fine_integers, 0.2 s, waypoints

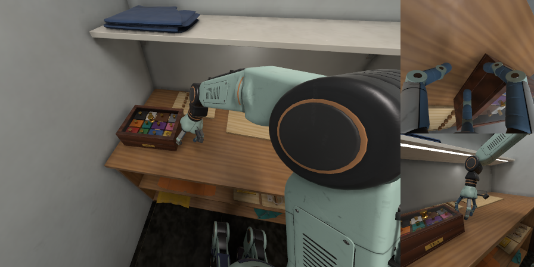R 431 347 58, 0 30 -95, -1 95 30, 68, tips 0 -42 147, 37 21 147, -36 21 147. Base. Camera 66 222 560, 62 10 -78, 16 -99 0
43117,34679,5767,217,-31044,-4745,6840,0,-4221,14689,3683,2120,14672,-3624,2101,14677,0,0,0

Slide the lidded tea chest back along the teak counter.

38025,34534,13315,207,-31302,-2117,6956,0,-4267,14692,3767,2146,14676,-3682,2123,14681,13,-55,0
